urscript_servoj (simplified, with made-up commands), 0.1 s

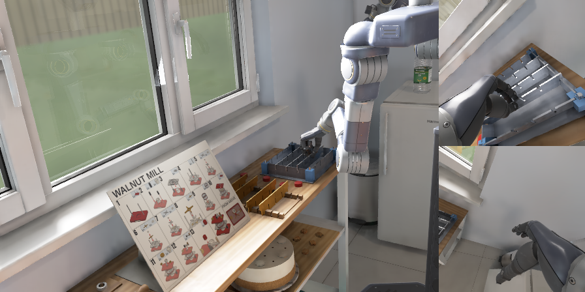R joints 74 84 -49 100 77 -96 18, 460 -374 422, 0 0 -100, 100 0 0, 96, tips 15 -12 123, 21 106 124, 4 106 125, -13 107 122, -28 104 102. L joints -26 14 -21 89 -31 -82 62, 452 -7 60, 6 1 -100, -96 -26 -6, 0, tips 15 -40 125, 24 -54 125, 6 -54 125, -10 -43 56, -22 -42 51. Torso joints 616. Base. Camera -590 1290 706, 74 -59 -33, -65 -75 -10
right: servoj([1.2986, 1.4738, -0.8622, 1.7516, 1.3462, -1.6792, 0.3224])
right: rq_move(0)
right: set_thumb([0.015, -0.012, 0.123])
right: set_index([0.021, 0.106, 0.124])
right: set_middle([0.004, 0.106, 0.125])
right: set_ring([-0.013, 0.107, 0.122])
right: set_little([-0.028, 0.104, 0.102])
left: servoj([-0.4540, 0.2369, -0.3722, 1.5526, -0.5365, -1.4249, 1.0777])
left: rq_move(255)
left: set_thumb([0.015, -0.040, 0.125])
left: set_index([0.024, -0.054, 0.125])
left: set_middle([0.006, -0.054, 0.125])
left: set_ring([-0.010, -0.043, 0.056])
left: set_little([-0.022, -0.042, 0.051])
set_torso([0.616])
set_base([0.000, 0.000, 0.0000])

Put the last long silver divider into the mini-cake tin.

left: servoj([-0.4547, 0.2327, -0.3729, 1.5379, -0.5399, -1.4094, 1.0887])
left: set_thumb([0.016, -0.051, 0.121])
left: set_index([0.023, -0.050, 0.124])
left: set_middle([0.005, -0.050, 0.123])
left: set_ring([-0.010, -0.042, 0.056])
set_base([0.000, 0.000, 0.0001])
